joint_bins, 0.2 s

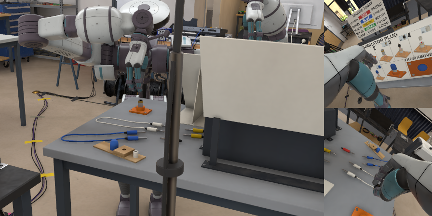R joints 154 31 -85 118 -96 104 -75, 651 2 132, -6 4 -100, 94 -34 -7, 3, tips 21 47 153, 34 71 155, 8 70 154. L joints 145 85 -48 120 98 -108 36, 499 448 288, 1 0 -100, -100 0 -1, 119, tips 22 14 152, 30 -130 154, 6 -130 154. Torso joints 192. Base. Camera 2045 73 515, -95 2 -32, 1 100 3

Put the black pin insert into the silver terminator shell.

128 127 131 144 138 132 145 0 128 128 128 128 128 128 128 128 128 128 128 128 128 128 128 128 255 128 128 128 128 128 128 128 128 128 129 128 128 128
